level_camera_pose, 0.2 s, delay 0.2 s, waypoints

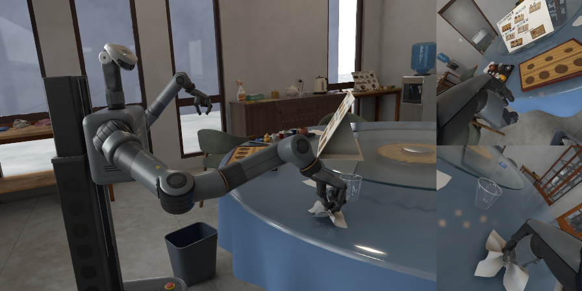R 308 420 875, 0 100 0, 100 0 -7, 0, tips 15 39 124, 24 50 125, 6 49 125, -14 43 56. L -97 213 1733, -1 100 0, -98 -1 -19, 22, tips 17 -28 123, 25 -66 125, 6 -66 124, -13 -40 67. Base. Camera 1212, -2 23 97, 100 7 0
R577605469500600500600500493000t500500500i500500500m500500500r500500500 L476553683499600500402499481022t500500500i500500500m500500500r500500500 B500500500

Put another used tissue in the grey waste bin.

R562588481501600499600499510000t508544475i498477488m500480486 L475553684499600500402499481022t500501500
